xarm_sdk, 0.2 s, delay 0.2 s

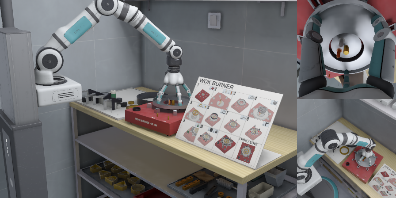R 636 -168 108, 0 0 -100, 33 -94 -1, 158, tips 0 -95 145, 90 -29 144, 55 76 145, -55 77 144, -90 -29 144. Base. Camera -443 -1584 626, 53 80 -28, 84 -55 -1
arm.set_servo_cartesian([635.7, -167.9, 108.3, -179.7, 0.0, 19.5])
arm.set_gripper_position(850)
arm.move_thumb(0.0, -94.9, 144.9)
arm.move_index(89.9, -29.0, 144.0)
arm.move_middle(55.2, 76.3, 144.6)
arm.move_ring(-55.4, 76.5, 144.3)
arm.move_little(-90.4, -29.3, 143.8)
base.move(0.0, 0.0, 0.0)

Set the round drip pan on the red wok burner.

arm.set_servo_cartesian([635.2, -167.0, 106.4, -179.7, 0.0, 19.5])
arm.set_gripper_position(849)
arm.move_thumb(0.0, -100.1, 142.4)
arm.move_index(98.8, -32.2, 139.2)
arm.move_middle(61.2, 84.0, 139.6)
arm.move_ring(-60.7, 82.9, 140.1)
arm.move_little(-99.2, -32.3, 139.0)
base.move(-0.1, 0.0, 0.0)
